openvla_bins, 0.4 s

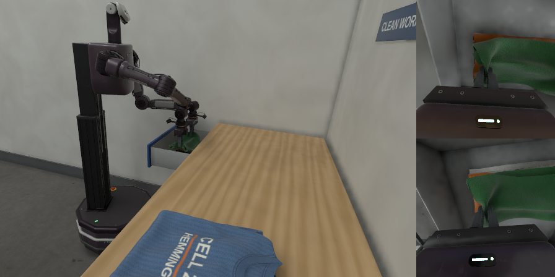R -179 39 1630, -7 93 36, 28 -33 90, 9. L -118 -30 1820, -7 93 35, -28 32 -90, 6. Base. Camera 1372, 7 -93 -36

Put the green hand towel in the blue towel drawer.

129 128 129 128 128 128 14 128 129 127 128 128 128 9 128 128 128
